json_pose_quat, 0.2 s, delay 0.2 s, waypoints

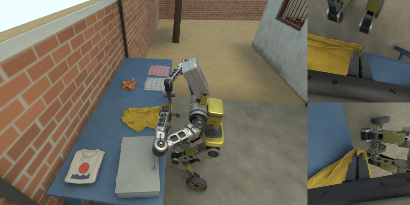R 290 -187 47, -15 8 -98, -98 -14 14, 2. L 250 125 47, -13 -11 -99, -12 99 -9, 3. Base. Camera 159 952 1013, 19 -74 -65, -97 -24 -1
{"right": {"position": [0.290, -0.187, 0.047], "rotation": [0.019, 0.749, -0.657, -0.086], "gripper": 0.002}, "left": {"position": [0.250, 0.125, 0.047], "rotation": [0.068, 0.057, -0.995, 0.051], "gripper": 0.003}, "base": [0.000, 0.000, 0.000]}

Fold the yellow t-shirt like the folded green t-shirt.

{"right": {"position": [0.287, -0.197, 0.039], "rotation": [0.028, 0.749, -0.653, -0.106], "gripper": 0.000}, "left": {"position": [0.249, 0.120, 0.039], "rotation": [0.087, 0.052, -0.993, 0.065], "gripper": 0.000}}
